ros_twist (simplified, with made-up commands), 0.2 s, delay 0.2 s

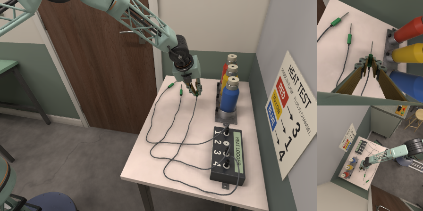R 887 714 102, 24 38 -89, 96 5 28, 16. Camera 945 -158 731, -24 73 -64, 96 26 -7

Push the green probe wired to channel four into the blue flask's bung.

twist: {linear: {x: 0.040, y: -0.022, z: 0.194}, angular: {x: -0.48, y: -0.72, z: 0.78}}
gripper: {position: 0.000}
